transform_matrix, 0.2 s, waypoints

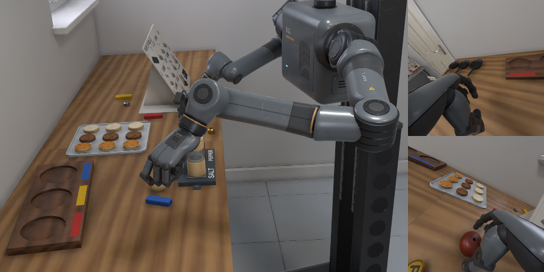R 367 -390 879, 6 19 -98, 91 -42 -2, 45, tips 17 4 124, 27 88 125, 6 43 74, -13 40 66. L 600 334 1031, 8 -19 -98, -87 -50 3, 12, tips 17 -26 108, 26 -66 109, 6 -44 75, -13 -40 66. Base. Camera 751 1387 1610, -21 -89 -41, -97 25 -6
right matrix: 0.421 0.905 0.062 0.367 0.886 -0.425 0.186 -0.390 0.194 -0.023 -0.981 0.879; gripper: 0.045; thumb: 0.017 0.004 0.124; index: 0.027 0.088 0.125; middle: 0.006 0.043 0.074; ring: -0.013 0.040 0.066
left matrix: 0.494 -0.866 0.077 0.600 -0.845 -0.499 -0.195 0.334 0.208 0.031 -0.978 1.031; gripper: 0.012; thumb: 0.017 -0.026 0.108; index: 0.026 -0.066 0.109; middle: 0.006 -0.044 0.075; ring: -0.013 -0.040 0.066
base: 0.000 0.000 0.000

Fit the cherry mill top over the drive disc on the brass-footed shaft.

right matrix: 0.421 0.905 0.064 0.368 0.886 -0.425 0.186 -0.389 0.195 -0.022 -0.980 0.869; thumb: 0.017 0.005 0.124; index: 0.027 0.089 0.125; middle: 0.006 0.044 0.074; ring: -0.013 0.041 0.066
left matrix: 0.494 -0.866 0.077 0.600 -0.844 -0.499 -0.195 0.334 0.208 0.031 -0.978 1.031; gripper: 0.013; thumb: 0.017 -0.026 0.107
